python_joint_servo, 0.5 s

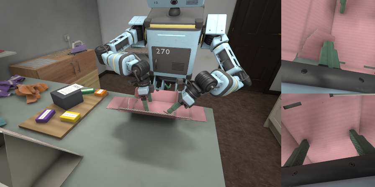R joints 94 26 -85 95 79 -78 154, 480 -50 866, -2 20 -98, -100 -8 0, 90. L joints 64 30 -45 98 69 -69 -46, 538 75 891, 22 -63 -74, -97 -8 -22, 0. Torso joints 444. Base. Camera 1114 113 1305, -83 -27 -49, -31 95 -1
right.servo_j([1.638, 0.447, -1.477, 1.665, 1.371, -1.366, 2.683])
right.gripper.move(0.090)
left.servo_j([1.116, 0.527, -0.780, 1.714, 1.200, -1.211, -0.797])
left.gripper.move(0.000)
torso.move(0.444)
base.move(0.000, 0.000, 0.000)

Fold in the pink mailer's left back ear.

right.servo_j([1.622, 0.443, -1.487, 1.650, 1.362, -1.349, 2.670])
left.servo_j([1.306, 0.486, -0.925, 1.868, 1.150, -1.595, -0.410])
left.gripper.move(0.046)
torso.move(0.443)
